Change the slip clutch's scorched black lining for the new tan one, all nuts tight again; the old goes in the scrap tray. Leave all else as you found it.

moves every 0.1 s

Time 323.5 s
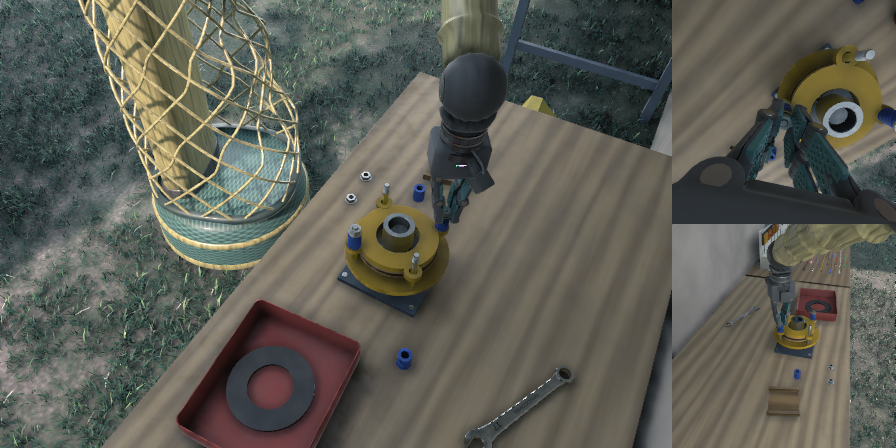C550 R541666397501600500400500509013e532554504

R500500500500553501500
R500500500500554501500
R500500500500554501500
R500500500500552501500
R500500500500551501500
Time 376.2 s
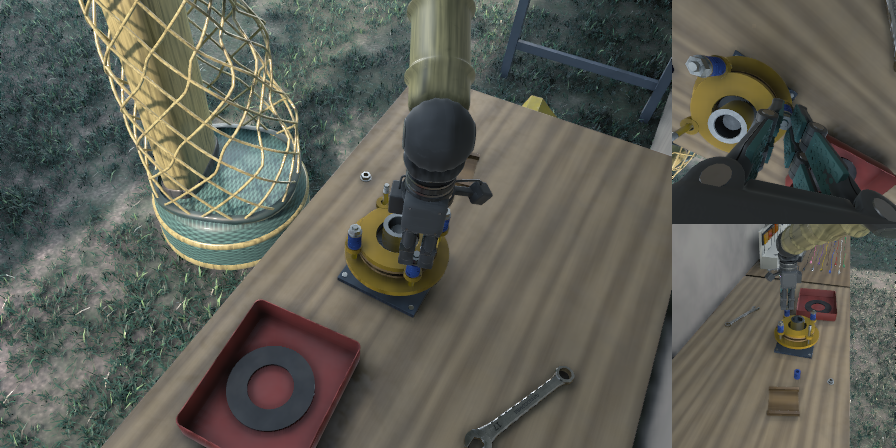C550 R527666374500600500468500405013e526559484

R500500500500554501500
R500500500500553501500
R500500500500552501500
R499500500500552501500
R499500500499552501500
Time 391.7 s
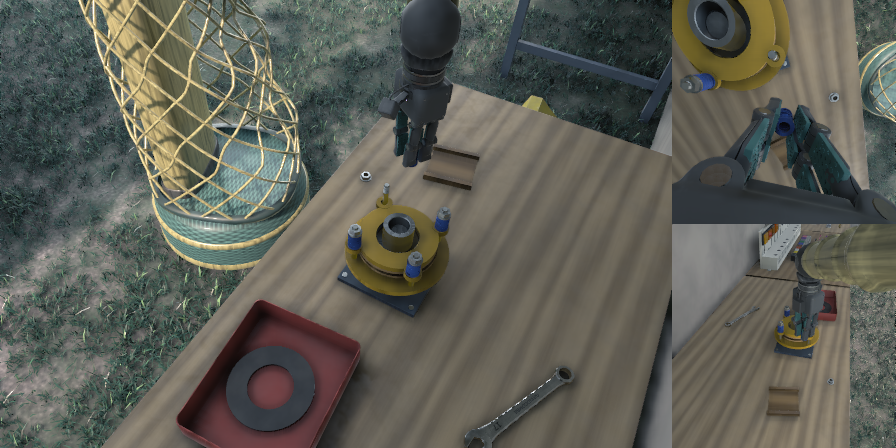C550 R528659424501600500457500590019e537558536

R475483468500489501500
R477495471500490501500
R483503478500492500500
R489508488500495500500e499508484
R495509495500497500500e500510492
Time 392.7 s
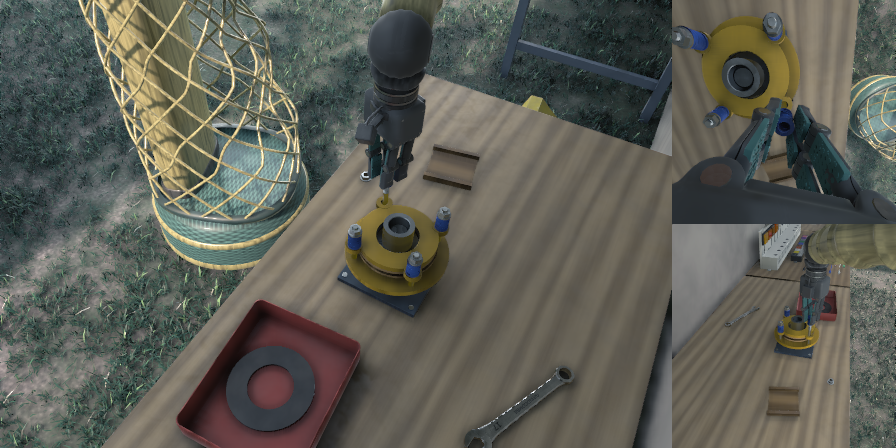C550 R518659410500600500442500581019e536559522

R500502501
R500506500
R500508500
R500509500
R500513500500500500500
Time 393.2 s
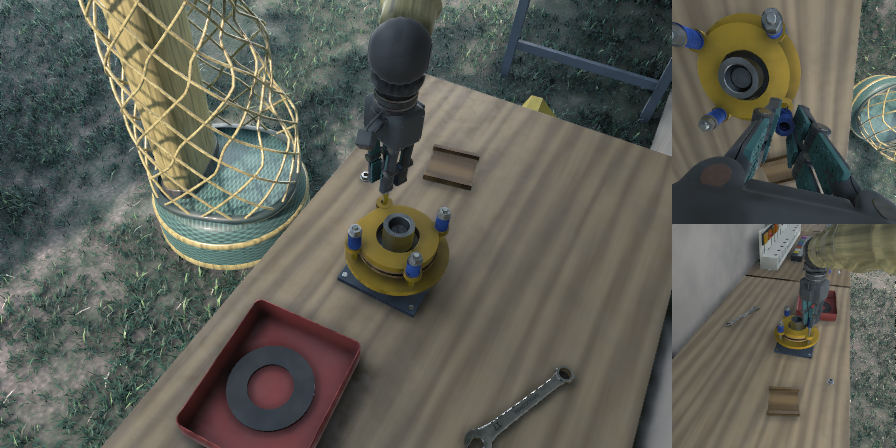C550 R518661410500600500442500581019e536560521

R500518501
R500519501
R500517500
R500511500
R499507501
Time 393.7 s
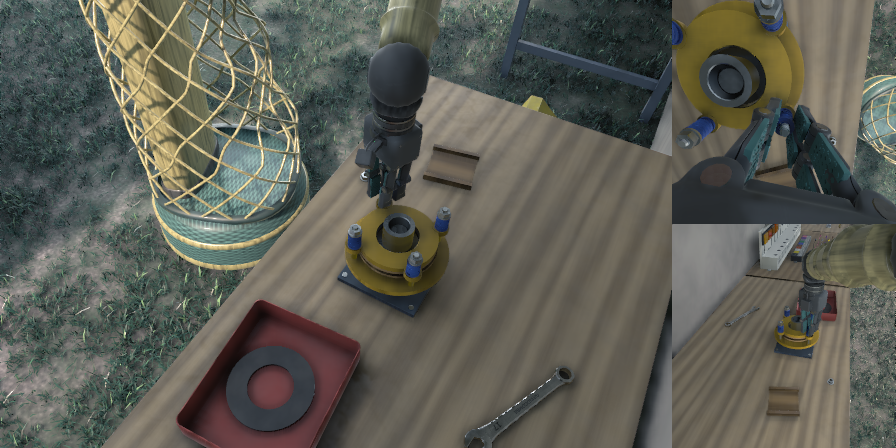C550 R518670410500600500442500581019e537565519

R499503501
hold
hold
R500500500
hold
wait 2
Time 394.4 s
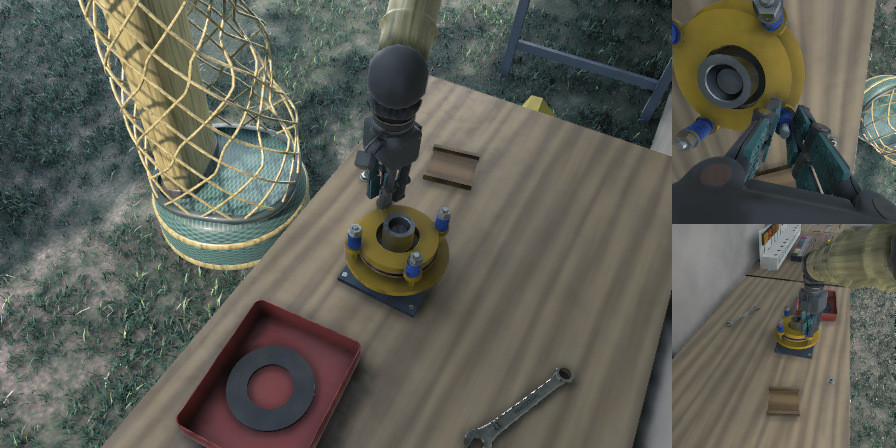C550 R518671410500600500442500581019e537566519

R500500500500500500517
hold
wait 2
R500499501
hold
hold
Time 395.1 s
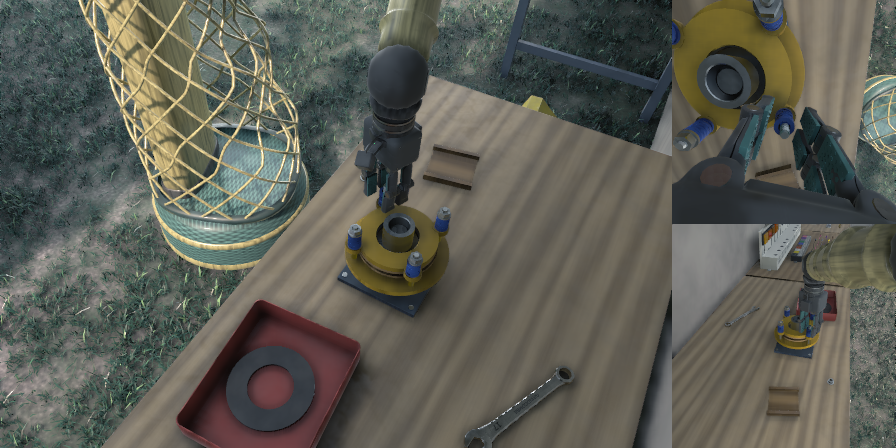C550 R518671410500600500442500581036e536566519

R500494501
R499488501500499500500
R499477502500494500500
R499470503500488500500
R499473510500482500500
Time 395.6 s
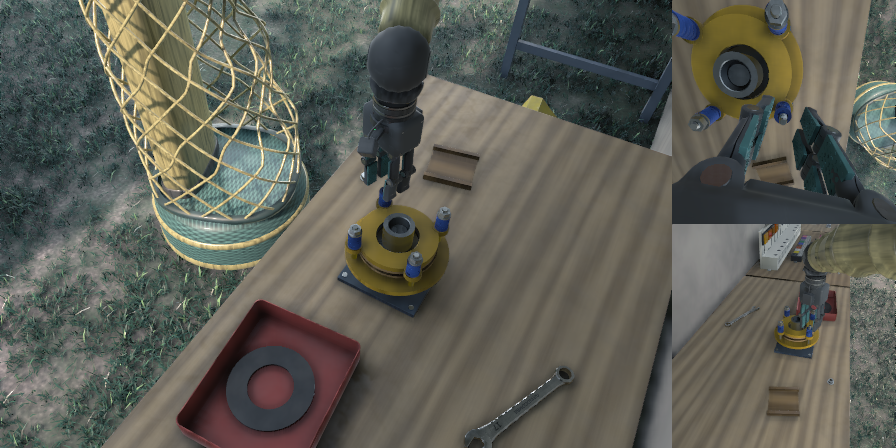C550 R517663411500600500435500576036e536560521

R497483519500476500496
R496496527500471500500
R494506532500469500500e501500525
R494514532500468500500e502507527
R495519529500467500500
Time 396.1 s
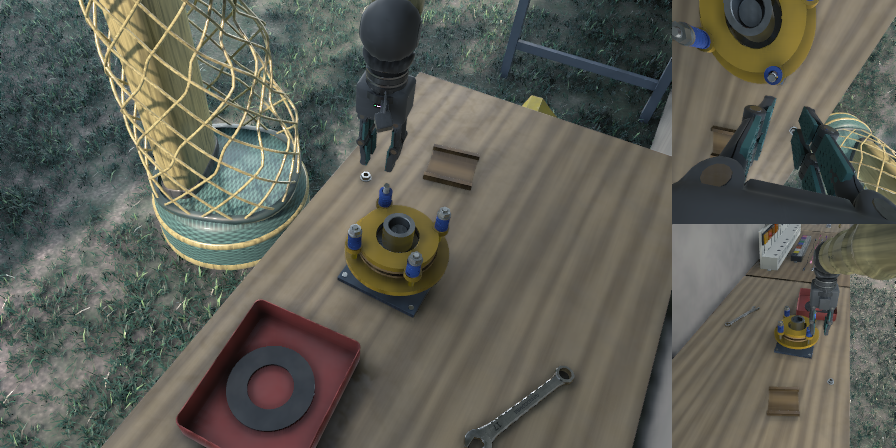C550 R515662425500600500405500533032e537557534

R496523526500467500500
R495526525501467500500
R495526523500467500500e499493504
R496526523500467500500e497472492
R496525524500468500500e496466486
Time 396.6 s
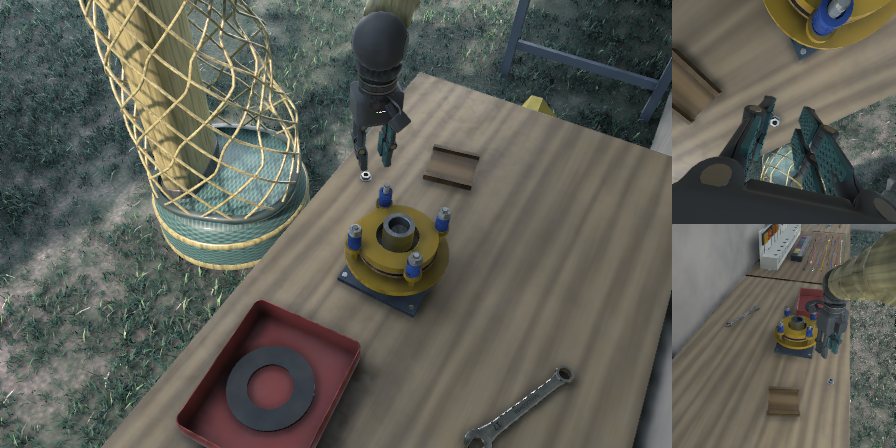C550 R513675438500600500404500472032e537555538

R496525524500468500500e496474486
R497526522500467500500e498486490
R497526520501468500500e500503496
R497521513501476500500
R498515507500484500500
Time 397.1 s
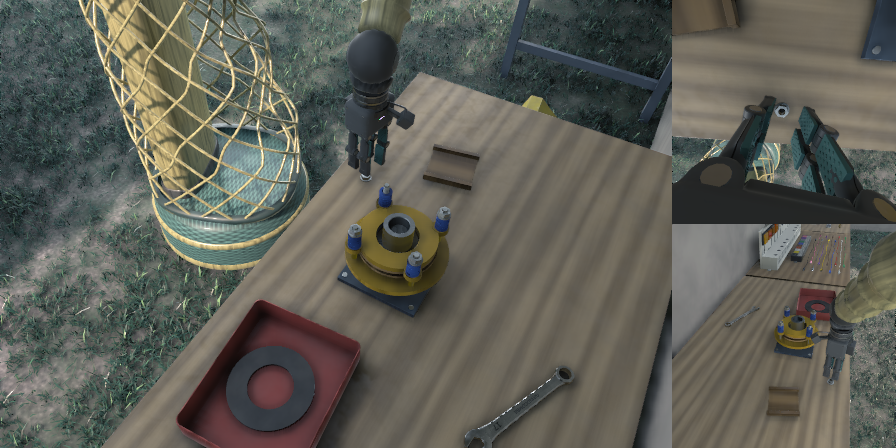C550 R511689449500600500434500425032e536551534

R500507502500492500500
R500503501500497500500
hold
hold
R500503500
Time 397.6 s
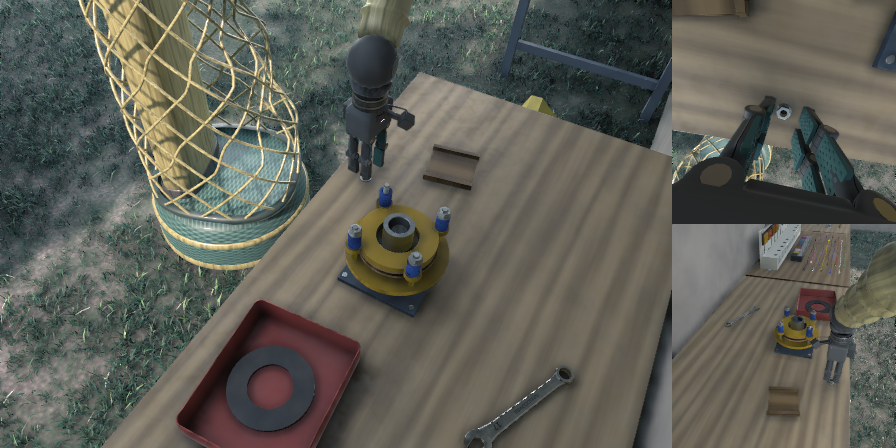C550 R511691449500600500440500420032e537553535

R500508500
R500513501
R500515501
R500512500
R500507500
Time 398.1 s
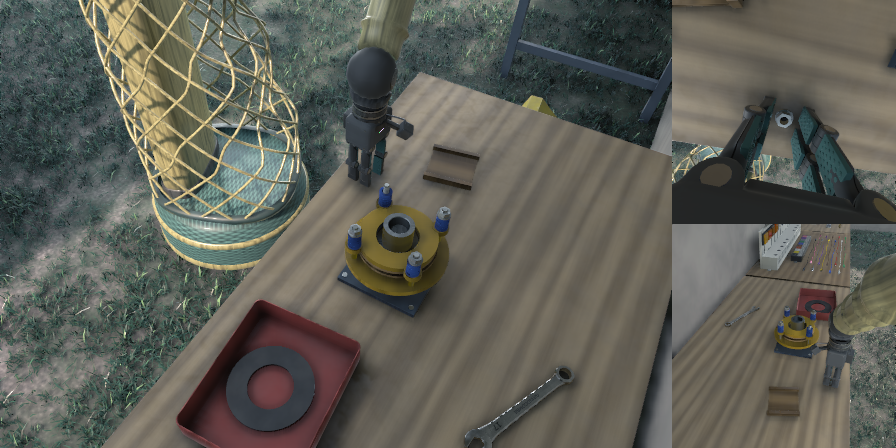C550 R512697449500600500440500420032e537558533

R500503500
hold
hold
R499500500500500500468
hold
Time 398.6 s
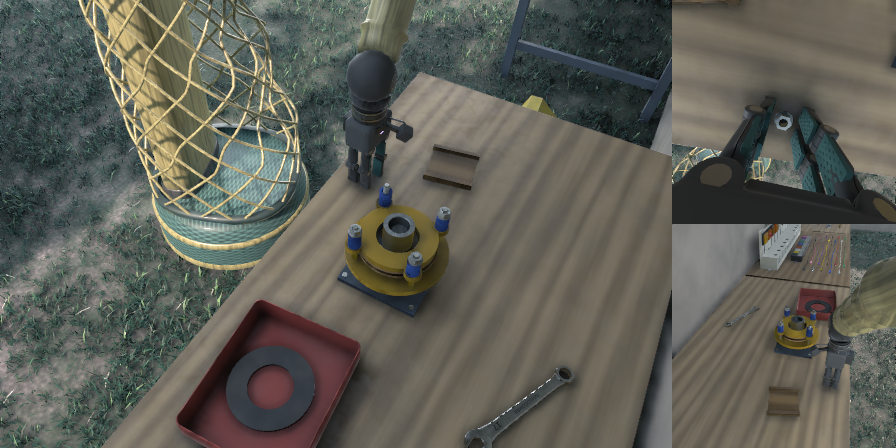C550 R511698449500600500440500420027e537558533

hold
hold
hold
hold
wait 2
R500494501500499500500
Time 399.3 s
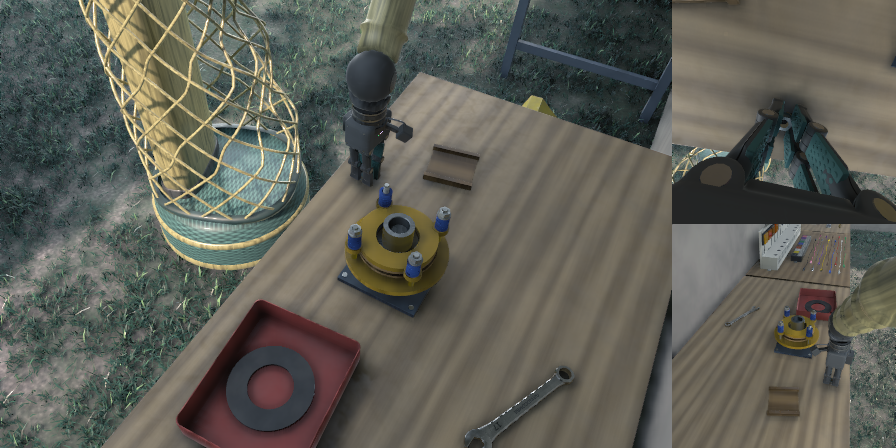C550 R511698449500600500440500420013e537558533

R500486500500496500500
R501476496500486500500
R502469492500476500500
R503466485500471500500
R503466479500469500500
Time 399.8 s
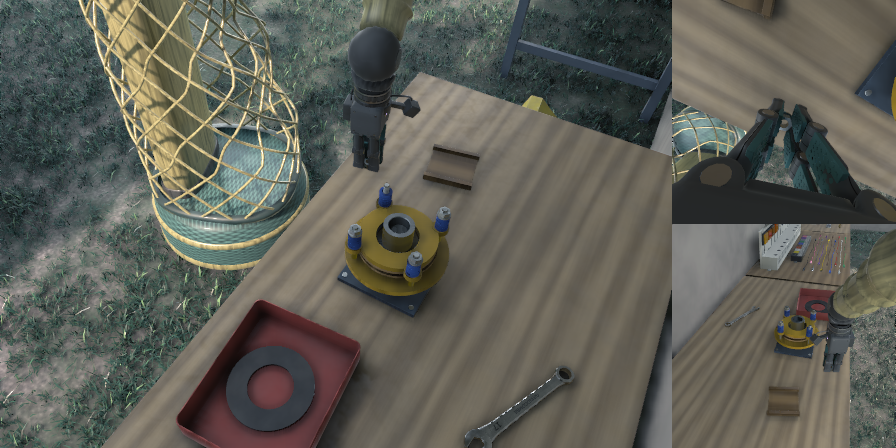C550 R512684444500600500472500404013e536551535

R504467476501468500500
R504468475500468500500
R504469475500469500500
R505468476500469500500e497487490
R505470475500469500500
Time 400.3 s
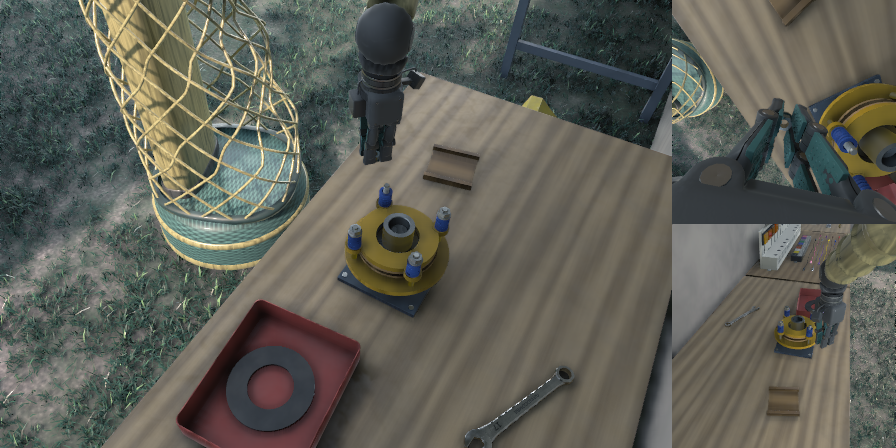C550 R514668432500600500525500403013e534542529

R505472472500469499500
R505477467500468499500
R505484465500469500500
R506495467500472500500
R505504473499476500500
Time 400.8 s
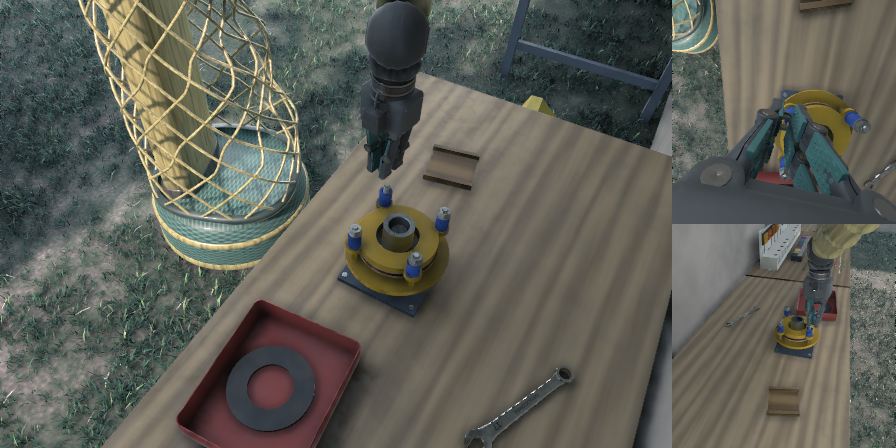C550 R517658414500600501577501436013e532538516

R503510483499482499500
R501511493499487499500
R500507499
R500502501500498500500
hold
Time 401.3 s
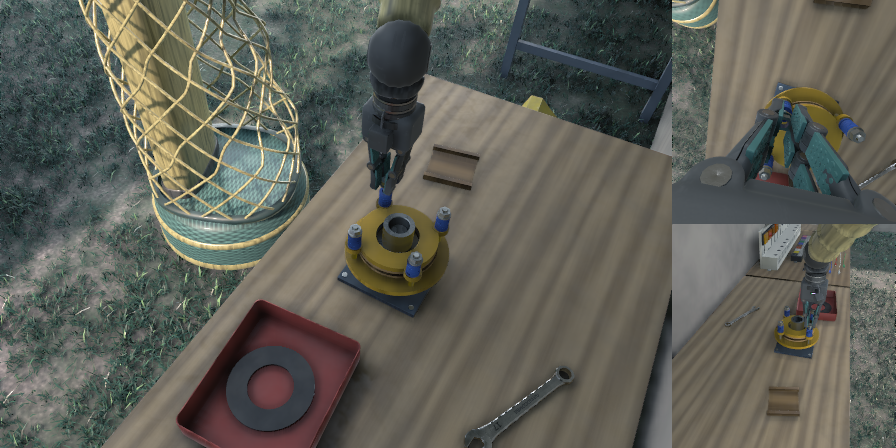C550 R517662410500600500586500449013e531540511

hold
R500502501
R500504501
R500505501
R500505500
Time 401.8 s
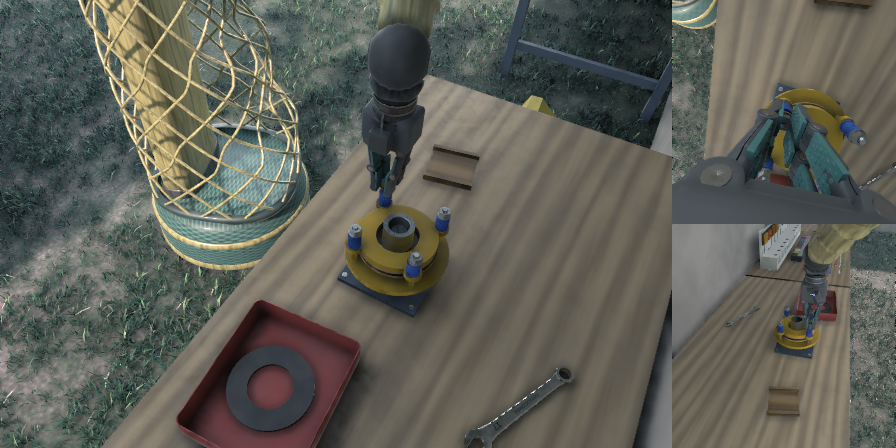C550 R518663411500600500586500449013e531540510

R500507500
R500506500
R499503500
hold
hold
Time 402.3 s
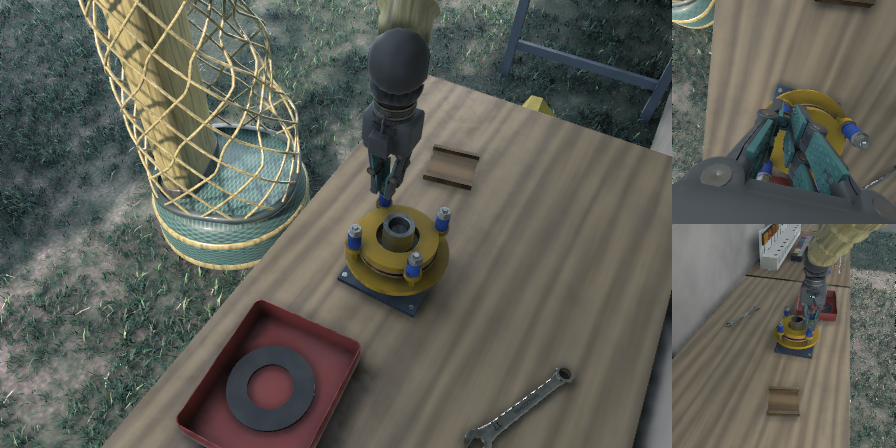C550 R518665411500600500586500449013e531541510

R499502500500508500500
R499501499500517500500
R499501499500526501500
R499501499500533501500
R499501500499541501500
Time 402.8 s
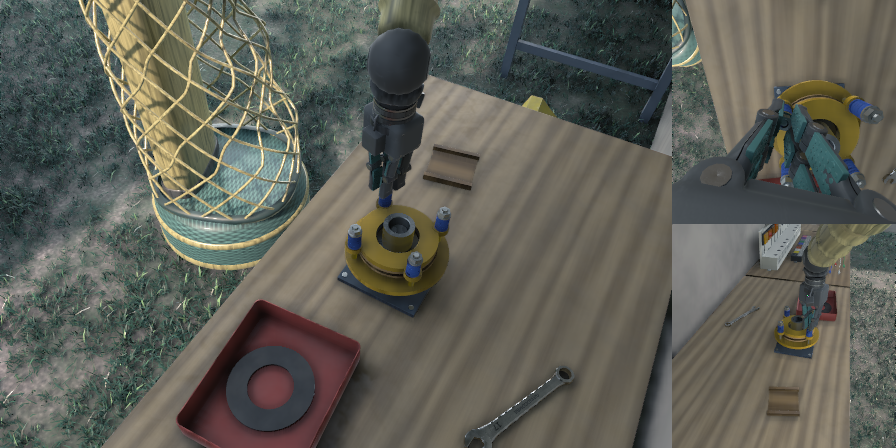C550 R518665411500600500563500422013e532543511

R499501500499548501500e504513507
R499501499500552501500
R499501499500552501500
R499501499500552501500
R499501499500552501500
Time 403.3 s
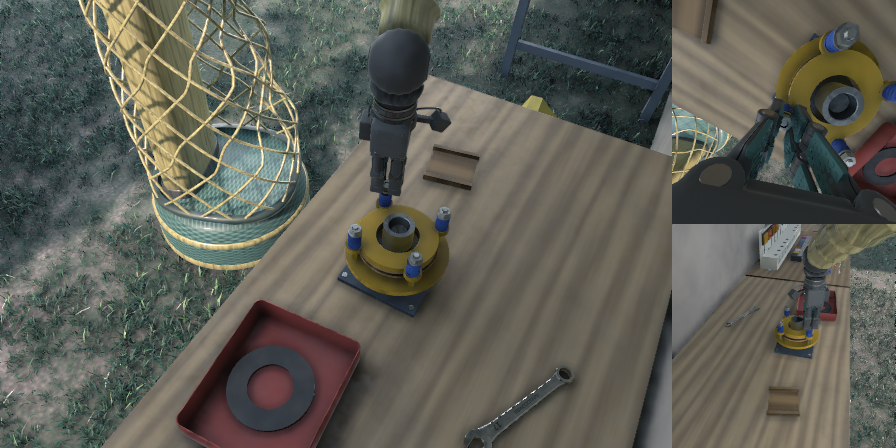C550 R518665411500600500476500403013e534548514

R499501499500552501500
R499501499499553501500
R499501500499553501500
R499501500500552501500
R499501499500552501500
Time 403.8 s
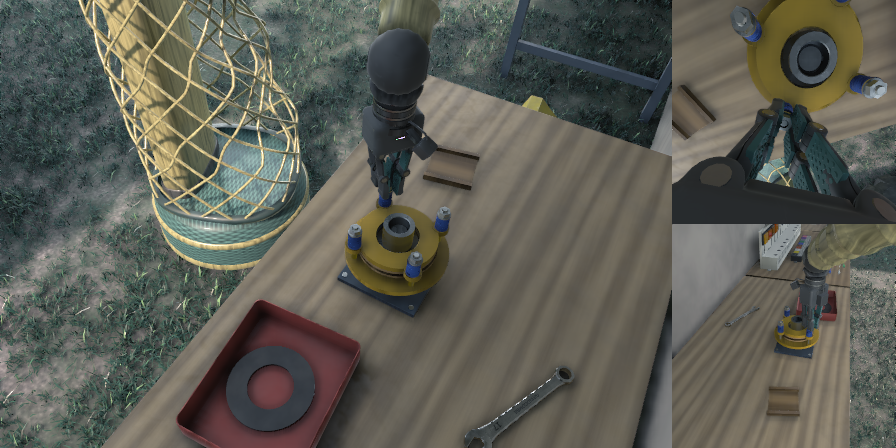C550 R518665411500600500407501464013e534551515

R499501499500552501500e502511503
R499501499500552501500
R499501499500552501500
R499501499500552501500
R499501499500552501500
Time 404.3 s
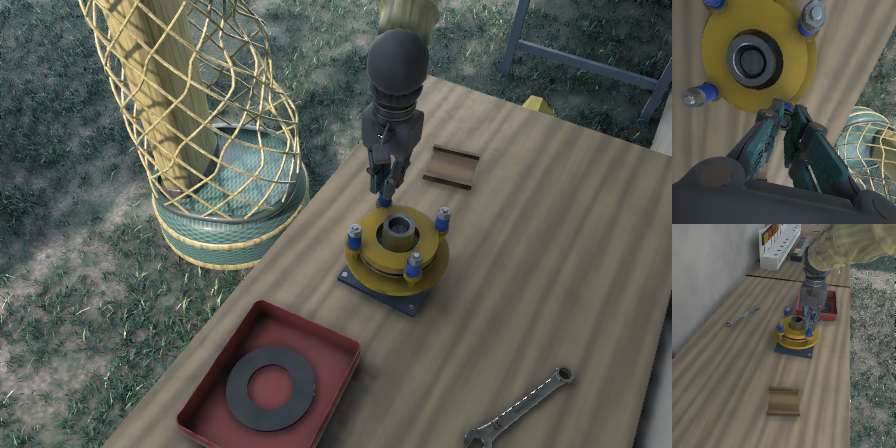C550 R518665411501600500422500562013e535554517

R499501499500552501500
R499501499500553501500
R499501499500553501500
R499501499500552501500
R500501499500552501500
